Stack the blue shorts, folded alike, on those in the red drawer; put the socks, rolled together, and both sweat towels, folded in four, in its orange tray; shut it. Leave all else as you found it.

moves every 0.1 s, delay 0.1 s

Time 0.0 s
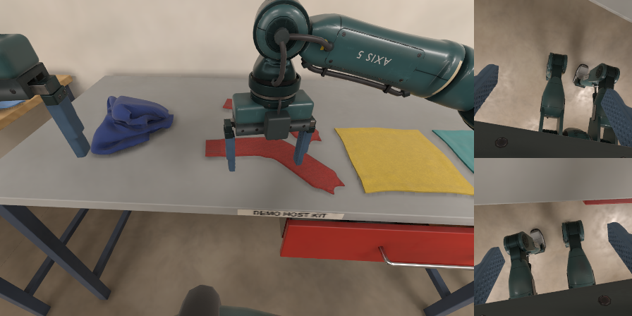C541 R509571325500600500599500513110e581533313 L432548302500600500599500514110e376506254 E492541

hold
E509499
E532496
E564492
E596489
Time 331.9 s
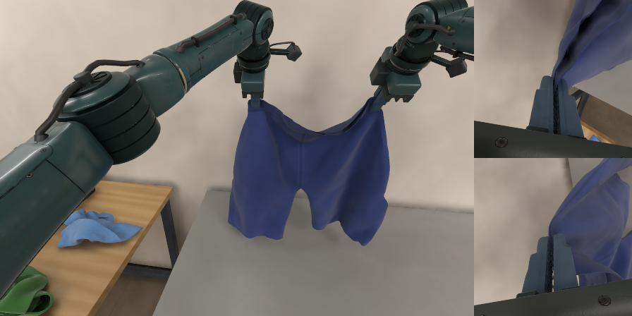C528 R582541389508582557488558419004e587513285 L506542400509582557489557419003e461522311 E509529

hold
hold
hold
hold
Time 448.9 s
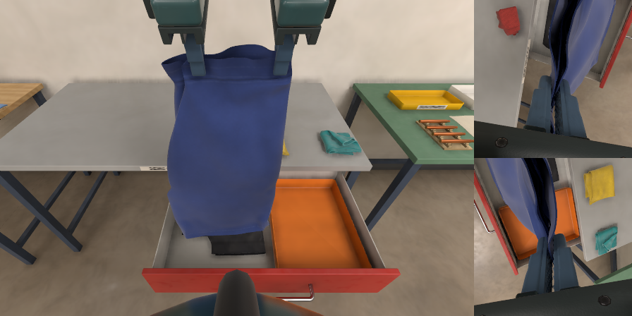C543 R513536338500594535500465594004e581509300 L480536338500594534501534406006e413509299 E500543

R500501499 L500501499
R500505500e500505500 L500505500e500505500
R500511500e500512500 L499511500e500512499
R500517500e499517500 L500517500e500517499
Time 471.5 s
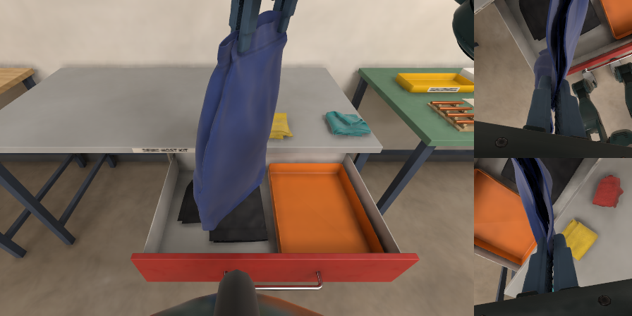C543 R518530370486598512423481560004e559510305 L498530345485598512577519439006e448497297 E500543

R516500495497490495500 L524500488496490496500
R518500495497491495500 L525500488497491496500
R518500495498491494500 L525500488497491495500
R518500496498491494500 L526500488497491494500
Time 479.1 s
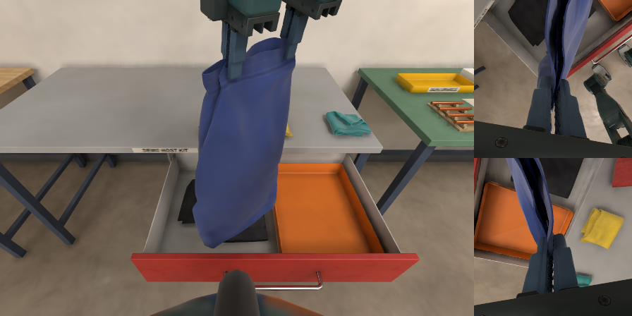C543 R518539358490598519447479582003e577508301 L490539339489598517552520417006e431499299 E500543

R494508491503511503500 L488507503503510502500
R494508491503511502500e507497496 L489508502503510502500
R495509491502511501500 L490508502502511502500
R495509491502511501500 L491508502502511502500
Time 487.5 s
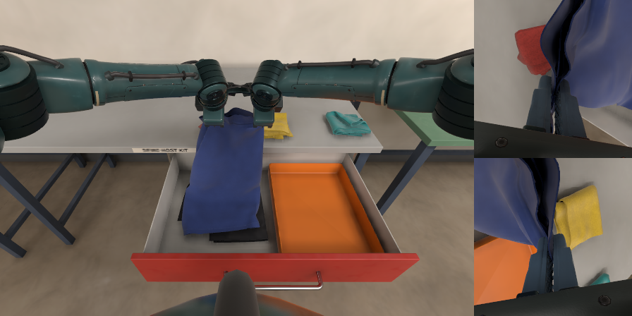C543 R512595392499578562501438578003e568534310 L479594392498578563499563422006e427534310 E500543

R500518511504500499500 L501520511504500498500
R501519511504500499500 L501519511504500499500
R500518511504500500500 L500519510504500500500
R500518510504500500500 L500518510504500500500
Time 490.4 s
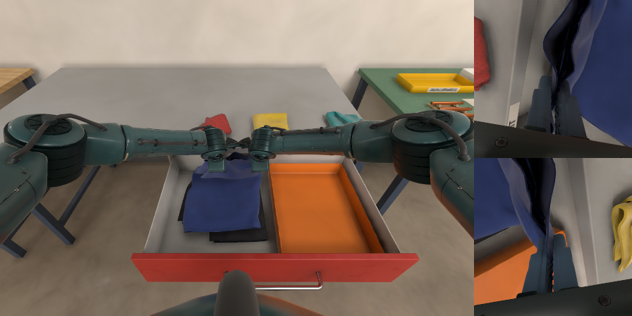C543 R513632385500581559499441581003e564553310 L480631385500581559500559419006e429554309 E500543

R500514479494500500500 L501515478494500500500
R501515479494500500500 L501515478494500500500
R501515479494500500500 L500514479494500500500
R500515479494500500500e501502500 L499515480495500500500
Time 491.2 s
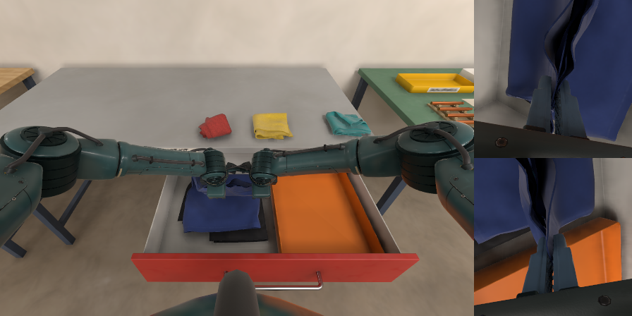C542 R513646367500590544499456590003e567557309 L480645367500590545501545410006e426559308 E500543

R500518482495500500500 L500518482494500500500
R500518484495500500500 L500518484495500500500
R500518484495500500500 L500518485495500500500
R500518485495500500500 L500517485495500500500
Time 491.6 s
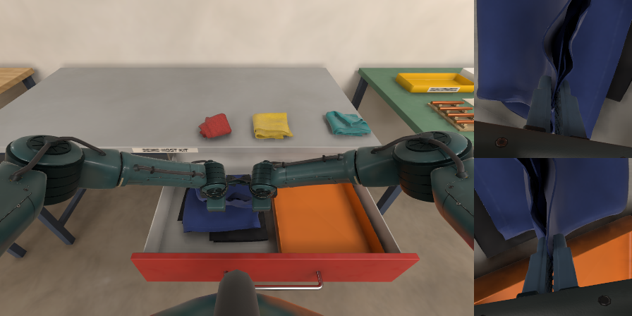C542 R513653359500593537499463593003e567561308 L480653359500593537501537407006e426563306 E500543

R500517486496500500500 L501516486496501500500
R500517487496500500500 L501517486496501500500
R500517487496500500500 L500517487496500500500
R500516488496500500500 L500517488496499500500
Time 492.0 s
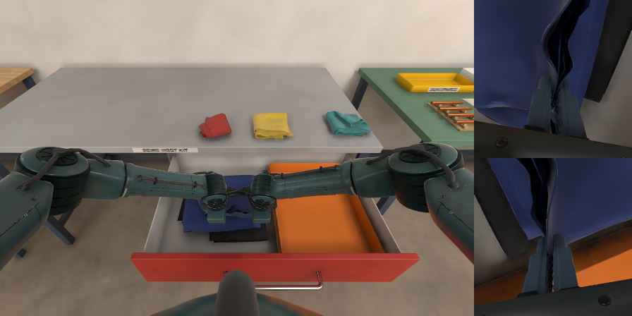C543 R513662352500595531499469595003e566566307 L480662352500595530500530405006e427567305 E500543

R500516489496500500500 L500516489496500500500
R500516489496500500500 L500516489496500500500
R500515490496500500500e495506498 L500514491497500500500
R500509494 L501509494498500500500
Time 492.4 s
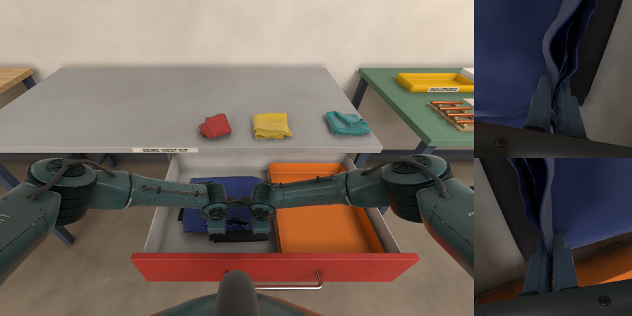C543 R513668348500597526499474597003e565570305 L480668348500597526500526403006e429572304 E500543

hold
hold
hold
R501501498499500500540 L500499498499500500540
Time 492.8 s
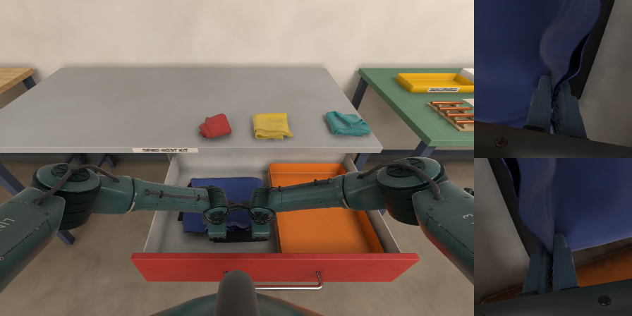C542 R513670348500597525499475597003e564570305 L480670347500597525500525403006e429572303 E500543

R501500496499500500540 L500498496499500500540
R501498496499500500540 L500498497500500500535
R501497497 L499498498e500495502
L499498498
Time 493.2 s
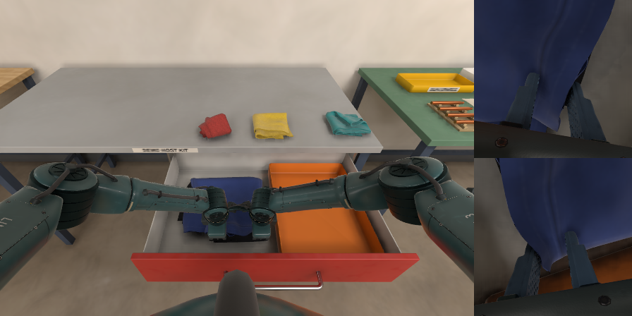C543 R513669346500597524499476597035e565569305 L480669346500597524500524403040e429571304 E500543

hold
hold
hold
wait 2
R499494498499500499500 L500495499499500500500
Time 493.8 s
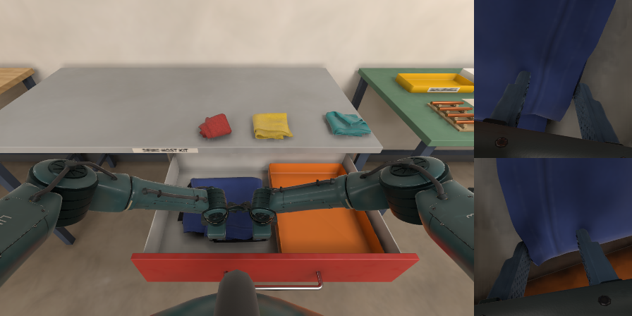C542 R513669346500597524499476597048e565569305 L480669346500597524500524403048e428571304 E500543

R499489497498500499500 L500490498498500500500
R499485498498500500500 L500486498
R500483498 L500483498498500501500
R500480499499500500500 L499481499
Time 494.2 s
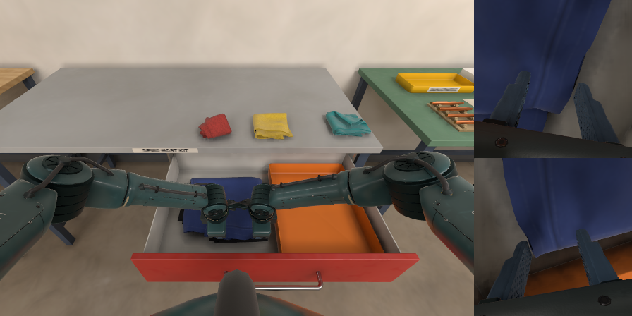C543 R513664345500598522499478598048e568566307 L480664345500597522501522403048e426567305 E500543

R501479500 L498479500499500500500
R503474501499500500500 L496474501
R506471501e512479503 L493470502
R508468502e514476502 L491468502
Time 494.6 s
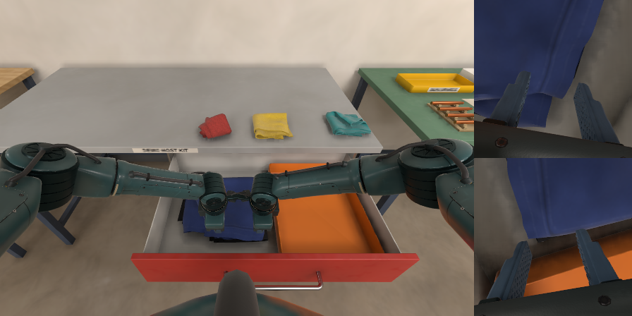C543 R514653345500598521499479598048e572558308 L479653345500598521501521402048e421560306 E500543

R510467503 L489467503
R511467504 L487467504e485477500
R512468504500502500500 L486469504500499500500
R516469504501504500500 L484470505501497500500
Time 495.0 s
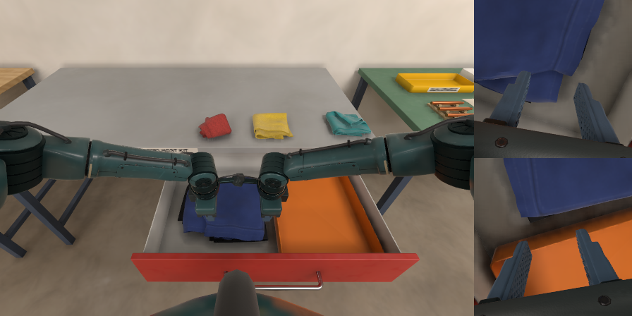C543 R518639346500598521500479598048e579549307 L474639346500598521501521402048e413551306 E500543

R519471505501504500500 L482471505501495501500
R523471506501505500500 L479470506501494501500
R527471507502506499500 L476471507501495500500
R530472507501505499500 L473472507501495500500
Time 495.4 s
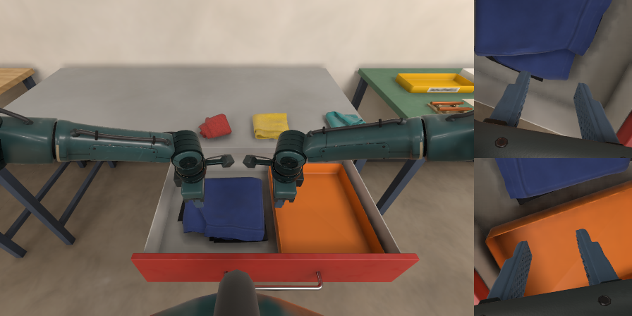C543 R528625349502597523507477597048e589541304 L465625348498597523508523403048e405543303 E500543

R532472507501505500500e523481486 L470472508502495500500e478483489
R536472508502505500500 L468472509502495501500e479481487
R535475507501505500500 L469475508501495501500
R522485504 L481484505
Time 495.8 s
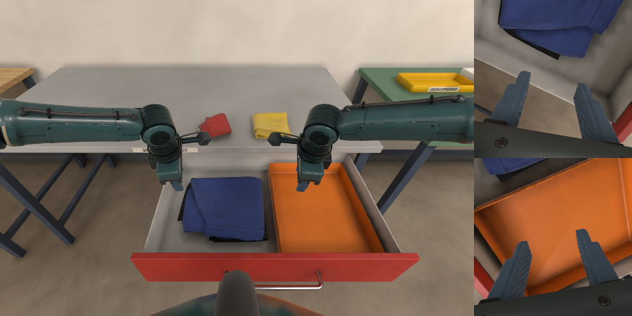C542 R543612352504597525514475596048e600534297 L452612352496597525516526405048e395535297 E500543

R507496502500501499500 L494495502500499500500
R500500501
hold
hold
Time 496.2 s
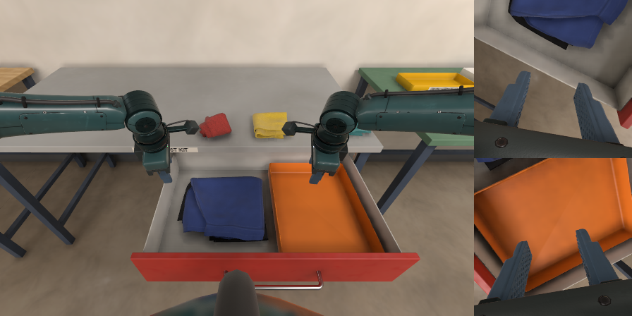C543 R546609353505597525516475595048e600533296 L449609352495597525517526405048e394535296 E500543

B503497500
B507491500
B512484500
B517479499
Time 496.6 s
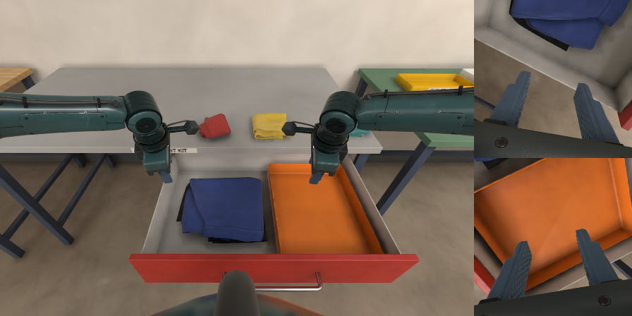C542 R546609353505597525516475595048e602533297 L449610352496597525517526405048e396535297 E500543

B521474499
B523470499
B525468499
B526467499
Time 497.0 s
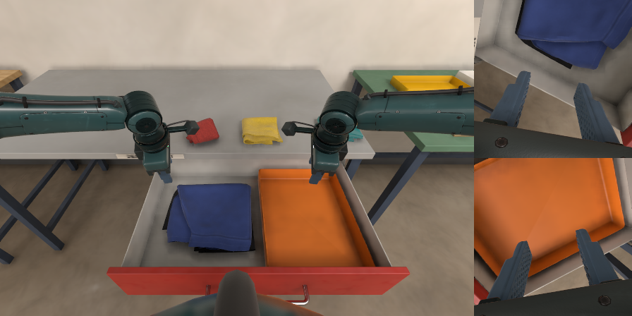C543 R546609353505597525516475595048e602533298 L449610352495597525517526405048e396535298 E500543

B527466499
B526467500
B523470500
B520474499
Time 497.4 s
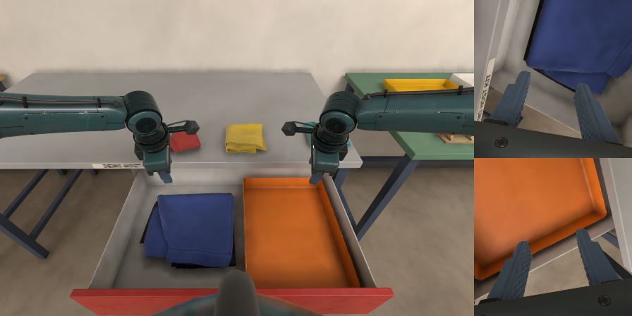C543 R546610353505597525516475595048e602533297 L449610352495597525517526405048e396535297 E500543

L499500499 B517479499
B513485500
B508490500
hold
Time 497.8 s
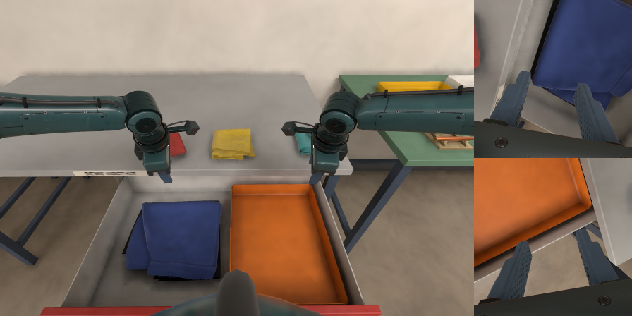C543 R546610353505597525516475595048e600533296 L449610352495597525517526405048e395535296 E500543

hold
hold
hold
hold
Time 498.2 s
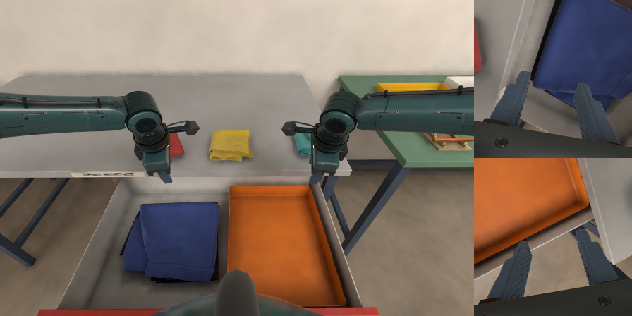C542 R546609353505597525516475595048e600533296 L449610352495597525517526405048e395535296 E500543

L497495514501498499540
L494491529502497498540
L493492534502497498540
L492495533502496498540
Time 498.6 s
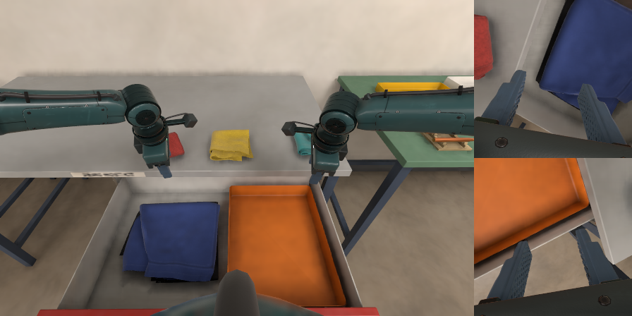C542 R546609353505597525516475595048e600533296 L447607360496596527521527406066e397535298 E500543

L491497532502496497540
L491498531503497497500
L491499531503496498500e512502507
L491502531502495498500
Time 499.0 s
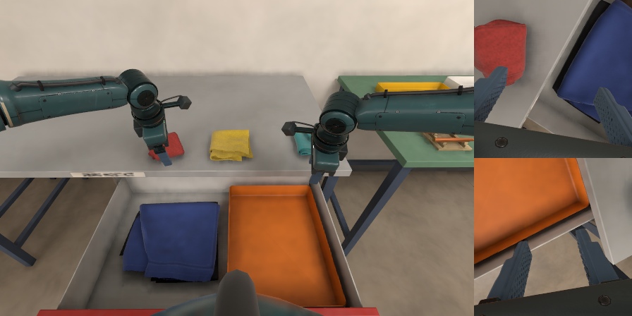C543 R546609353505597525516475595048e600533296 L443606375498595530527529408102e401537301 E500543

L490505531502495498500
L488509530502495498500
L488513529501495499500
L489514527501495499500
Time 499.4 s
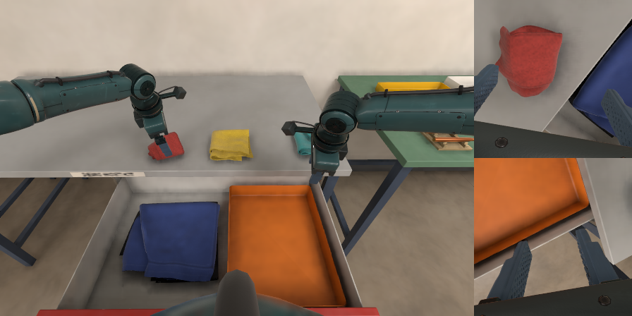C542 R546609353505597525516475595048e600533296 L438609388499595532535530411110e410543305 E500543

L494510516
L497503505501499500500
hold
hold
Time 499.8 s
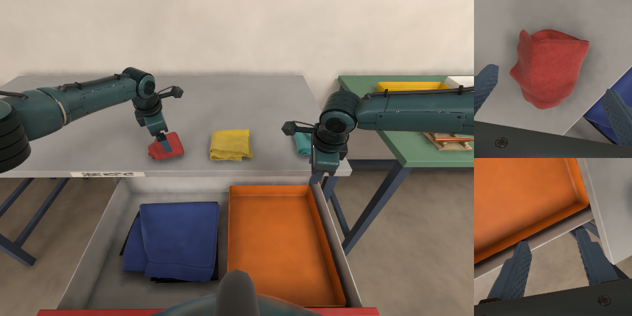C542 R546609353505597525516475595048e600533296 L435612394498595532538530413110e414545306 E500543

L500501500
L500503501
L500504502501500500500
L501505503
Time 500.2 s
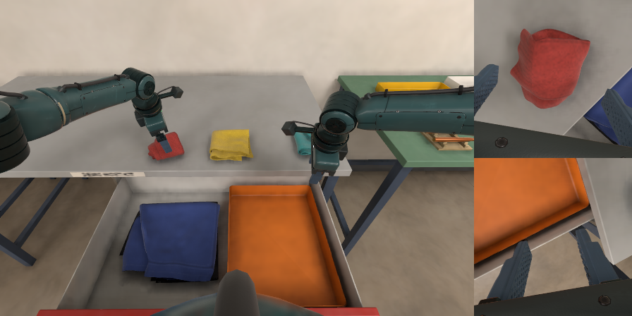C542 R546609353505597525516475595048e600533296 L435613394498595533538531413110e414546306 E500543

L501505502501500500500
L501505502502500500500
L500505503
L500505503501500500500
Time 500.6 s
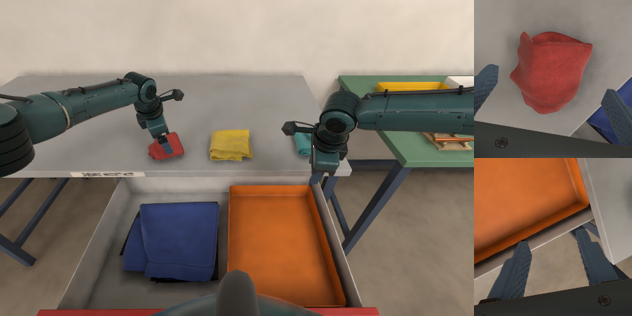C542 R546609353505597525516475595048e600533296 L435615395498594535538533414110e415548307 E500543

L501505502
L501505502501500500500
L500505502502500500500
L500505503
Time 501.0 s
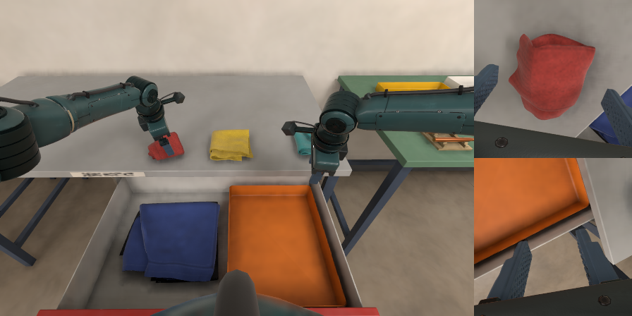C542 R546609353505597525516475595048e600533296 L435617396498593536538534414110e416549307 E500543

L500505503501500500500
L501505502
L500505502
L500506502
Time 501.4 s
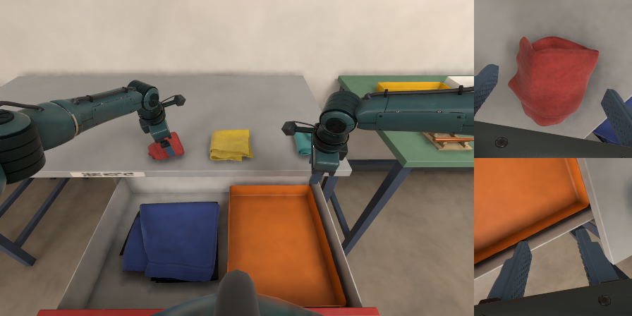C543 R546609353505597525516475595048e600533296 L435619397498593537538535414110e417551307 E500543

L500506502
L500505502
L500504502
L500505502
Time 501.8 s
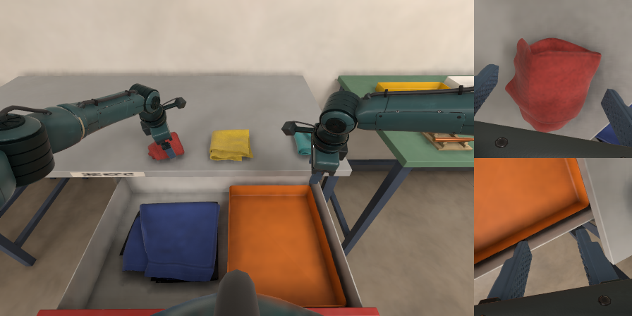C543 R546609353505597525516475595048e600533296 L435622398498593537538535414110e420553307 E500543

L500506502
L500506502
L500505502
L500505502
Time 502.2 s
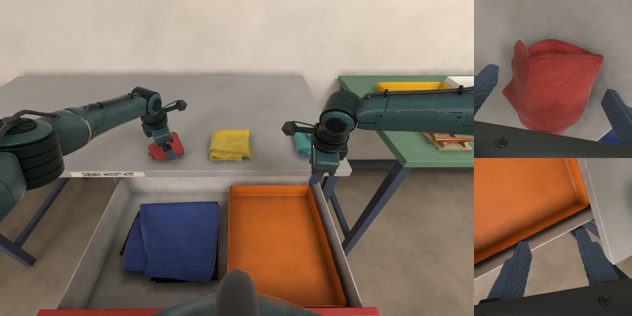C543 R546609353505597525516475595048e600533296 L435624399498593537538535414110e422555308 E500543

L501505502
L500505502
L500506502
L500504501
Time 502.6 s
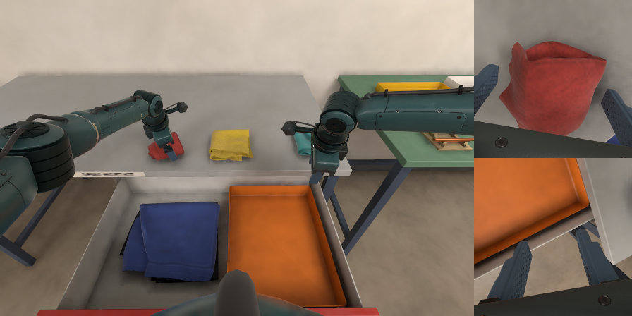C543 R546609353505597525516475595048e600533296 L435626400498593537538535414110e426557308 E500543

hold
hold
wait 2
L499500500
hold
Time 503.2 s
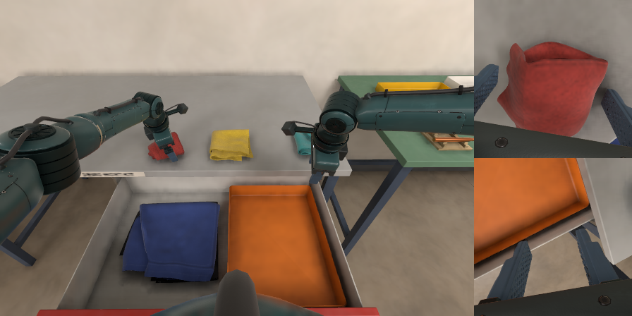C543 R546609353505597525516475595048e600533296 L435627400498593537538535414110e426557308 E500543

hold
hold
L499502501501499499470
L499504501
L499504502500500500500
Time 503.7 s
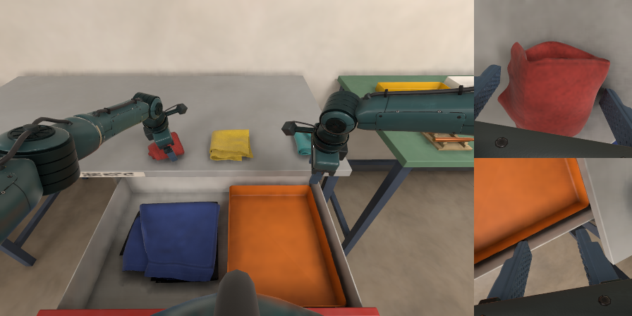C542 R546609353505597525516475595048e600533296 L435628400499592538539536415097e426557308 E500543

L499504503
hold
hold
hold
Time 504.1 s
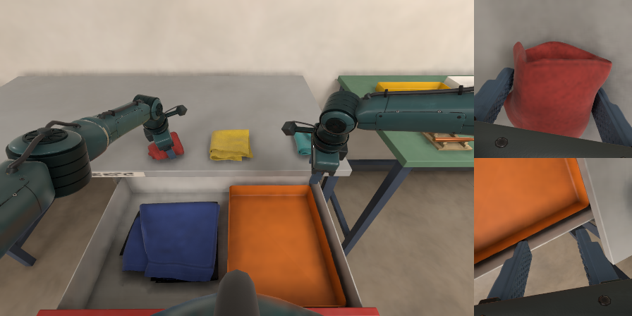C543 R546609353505597525516475595048e600533296 L435629401499593538539535415080e430559308 E500543

L500501500500500500490
L500502499500500500490
L500503499500500500490
L500503499500500500490
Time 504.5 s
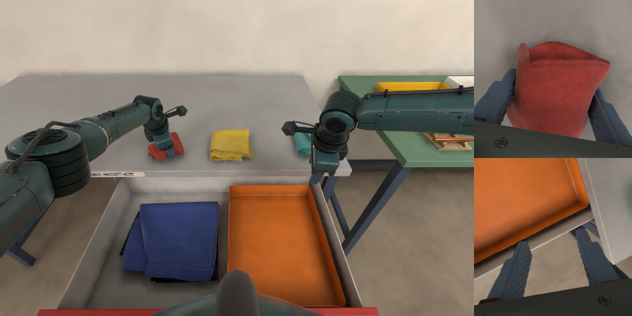C542 R546609353505597525516475595048e600533296 L434630401498593538539536415064e429559308 E500543

L501502500500500500490
L500501500500500500490
L500500500500500500490
L499500500500500500490
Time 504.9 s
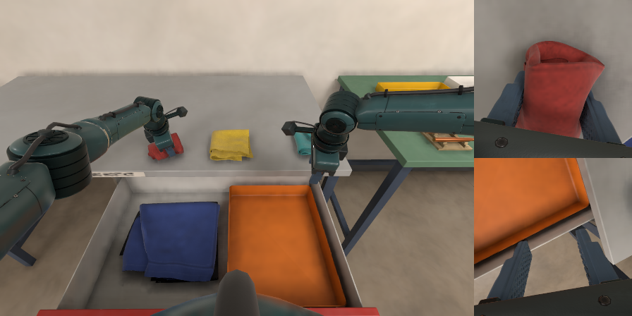C542 R546609353505597525516475595048e600533296 L435630401499593538538535415044e429559308 E500543

hold
hold
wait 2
L500503499499500501490
L500504498499500501490
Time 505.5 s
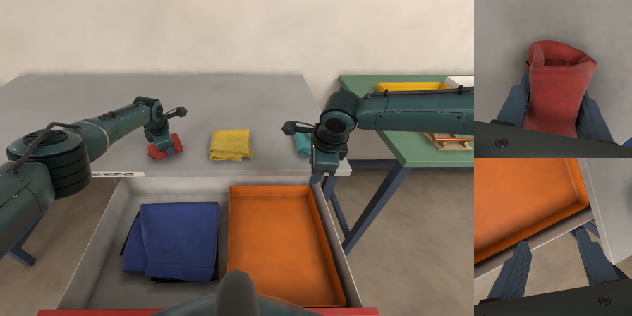C542 R546609353505597525516475595048e600533296 L434630401498593538538535415036e431560308 E500543

L501503499500500500490
hold
hold
hold
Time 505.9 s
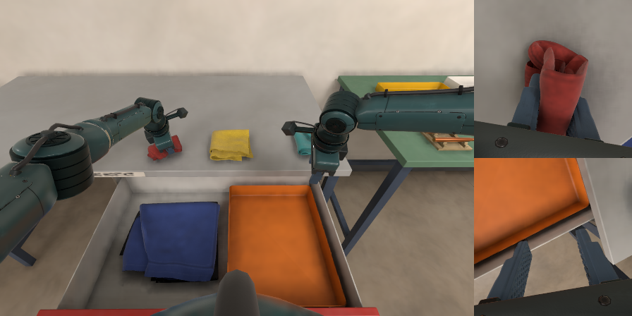C542 R546609353505597525516475595048e600533296 L434631401498593538538535415023e430560308 E500543

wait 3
L500494498
L500487497
L500484496e481484501
L502483494
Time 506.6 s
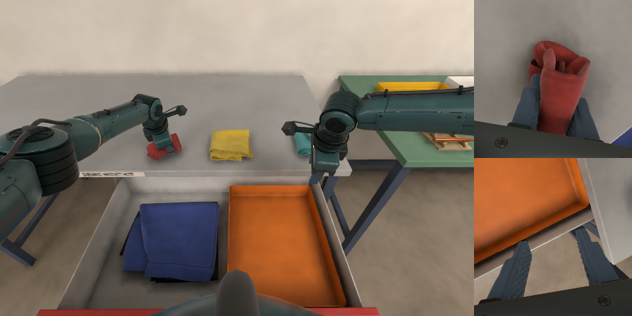C543 R546609353505597525516475595048e600533296 L435627399498593537538535415023e423556308 E500543

L502483493499500499500
L503483492498498499500
L507484489497496499500
L511484486496496498500
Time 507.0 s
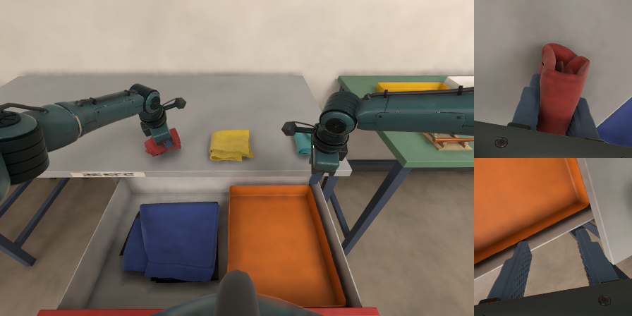C543 R546610353505597525516475595048e600533296 L437619395498594535542533415023e417549307 E500543

L515484483496496498500
L516485483497495498500
L510491489498497499500
L503498496
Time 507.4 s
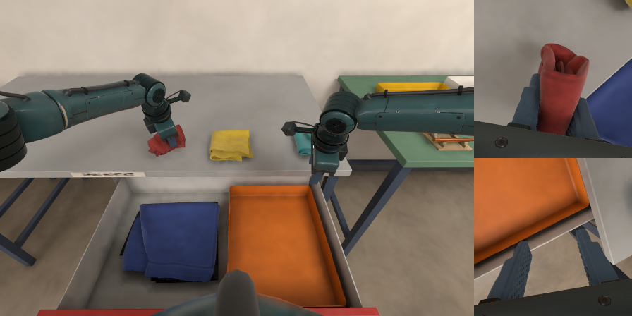C542 R546609353505597525516475595048e600533296 L442614389498595531547528417023e413545306 E500543

hold
hold
hold
hold
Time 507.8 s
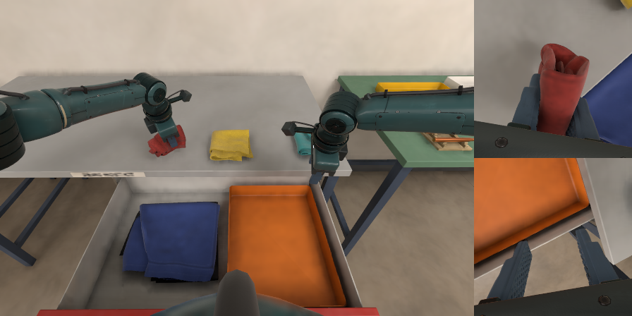C542 R546609353505597525516475595048e600533296 L443614389499595531547528416023e413545306 E500543

hold
hold
hold
hold
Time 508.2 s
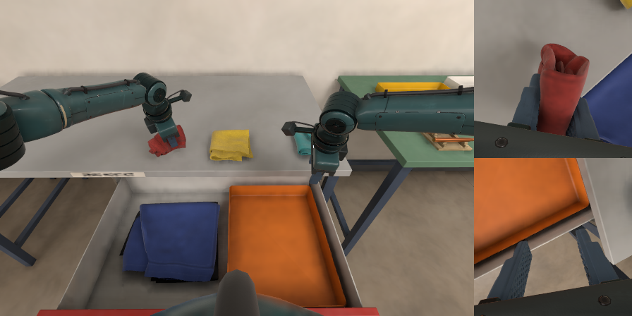C543 R546609353505597525516475595048e600533296 L443614389499595531547528416023e413545306 E500543

hold
L512499486500494497500
L525499472499489495500
L529500469499487495500e491490496
L529501470499487495500
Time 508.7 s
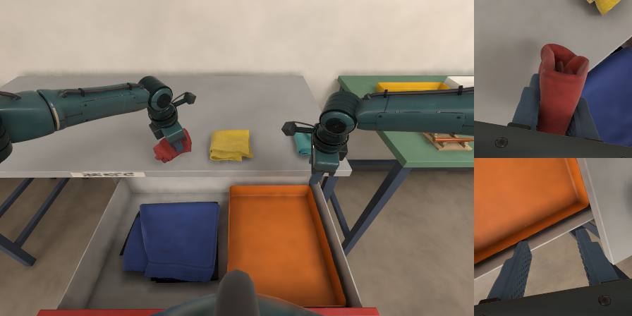C542 R546609353505597525516475595048e600533296 L452614380500595530560524424023e409542305 E500543

L528501473500487495500
L529501474499487494500
L530501477499487494500
L531502479499487494500
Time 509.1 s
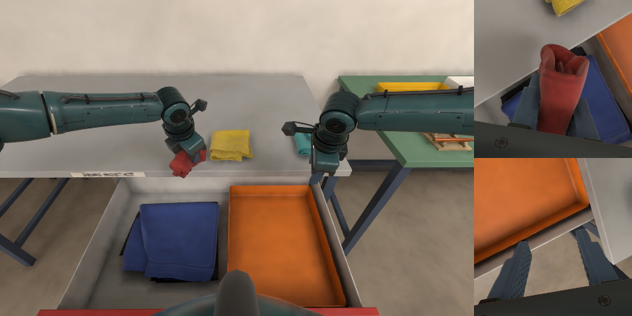C542 R546609353505597525516475595048e600533296 L465614369502595531575519437023e410541305 E500543

L532505481499486494500e513502505
L533508483499486493500e516503506
L535513484499486492500
L536518484499485492500
